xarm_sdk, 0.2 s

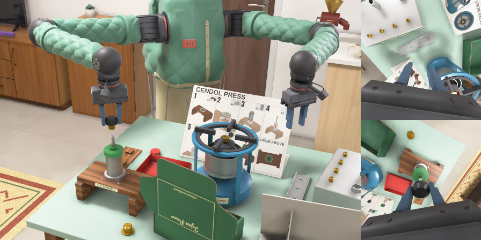R 822 -521 307, 0 0 -100, -5 -100 0, 41. L 983 68 300, 0 0 -100, 19 -98 0, 42. Base. Camera 2159 -685 992, -85 26 -45, 28 96 1
right.set_servo_cartesian([821.5, -521.5, 307.2, -179.9, 0.2, -2.9])
right.set_gripper_position(314)
left.set_servo_cartesian([983.1, 67.7, 300.4, -179.8, 0.0, 10.9])
left.set_gripper_position(327)
base.move(0.0, 0.0, 0.0)

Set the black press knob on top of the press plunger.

right.set_servo_cartesian([821.3, -520.8, 301.8, -179.9, 0.2, -2.9])
right.set_gripper_position(241)
left.set_servo_cartesian([983.1, 67.8, 300.5, -179.8, 0.0, 10.9])
